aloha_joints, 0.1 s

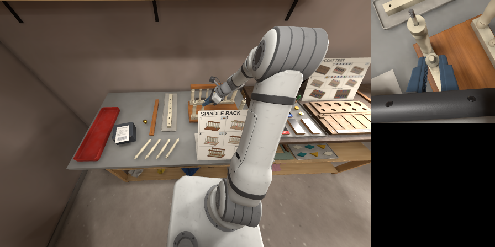R joints 6 27 109 50 51 -117, 588 81 174, 14 59 -80, 97 -24 0, 16. Torso joints 482. Base. Camera -1 156 706, 62 5 -79, 8 -100 0
[0.099, 0.468, 1.905, 0.878, 0.887, -2.045, 0.15, 0.482, 0.000, 0.000, 0.000]

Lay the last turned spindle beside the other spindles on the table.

[0.098, 0.456, 1.901, 0.868, 0.896, -2.030, 0.00, 0.482, 0.000, 0.000, 0.000]
